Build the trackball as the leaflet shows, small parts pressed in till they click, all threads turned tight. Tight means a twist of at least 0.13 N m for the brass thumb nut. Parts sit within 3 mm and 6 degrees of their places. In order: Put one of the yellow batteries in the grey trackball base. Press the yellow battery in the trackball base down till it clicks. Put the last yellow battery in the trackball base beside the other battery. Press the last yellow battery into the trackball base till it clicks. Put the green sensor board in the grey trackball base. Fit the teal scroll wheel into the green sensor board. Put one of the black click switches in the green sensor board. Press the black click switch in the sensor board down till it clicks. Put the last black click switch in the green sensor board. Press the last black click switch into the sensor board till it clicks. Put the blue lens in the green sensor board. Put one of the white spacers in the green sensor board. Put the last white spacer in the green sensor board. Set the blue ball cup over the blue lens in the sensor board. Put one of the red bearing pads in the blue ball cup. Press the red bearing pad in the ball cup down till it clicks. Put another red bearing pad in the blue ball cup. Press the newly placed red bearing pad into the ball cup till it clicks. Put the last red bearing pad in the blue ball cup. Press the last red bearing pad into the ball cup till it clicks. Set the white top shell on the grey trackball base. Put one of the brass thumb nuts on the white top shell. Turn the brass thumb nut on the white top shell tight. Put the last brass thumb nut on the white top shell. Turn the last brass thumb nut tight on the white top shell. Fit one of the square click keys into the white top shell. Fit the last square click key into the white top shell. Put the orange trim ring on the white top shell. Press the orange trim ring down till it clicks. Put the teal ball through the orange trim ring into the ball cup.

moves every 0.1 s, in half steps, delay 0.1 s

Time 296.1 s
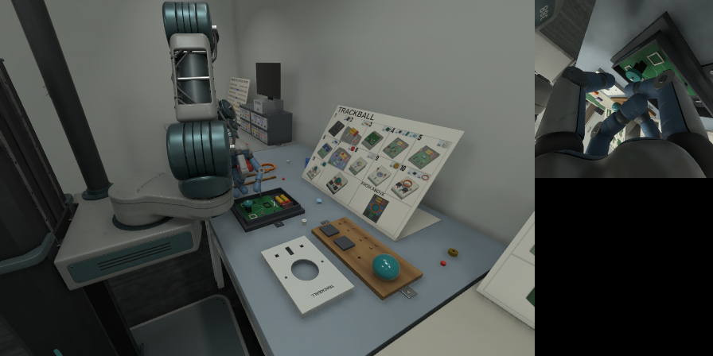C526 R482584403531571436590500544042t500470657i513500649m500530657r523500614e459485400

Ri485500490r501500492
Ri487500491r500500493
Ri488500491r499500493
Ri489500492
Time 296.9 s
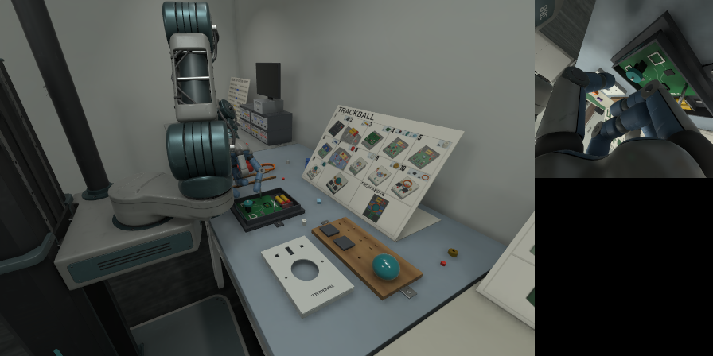C526 R482584402531571436590500544042t500470657i487500631m500530657r523500597e459485400

R500514500
R501528498
R501534498
R501532498
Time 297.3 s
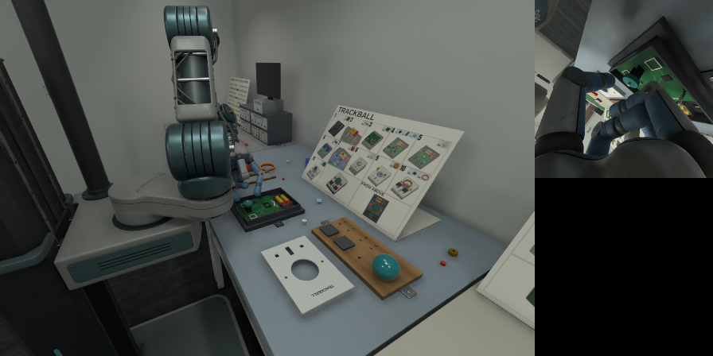C526 R482588402531570436590500544042t500470657i486500630m500530657r523500597e459486401

R500528500501502503500
R500522500
R500514500
hold
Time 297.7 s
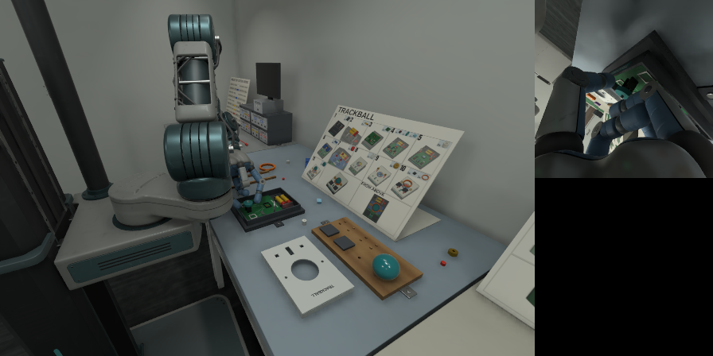C526 R482594402530570436590501543042t500470657i486500630m500530657r523500597e459489405

hold
hold
Rt500510500m500492501
hold
Rt500508500m500491500
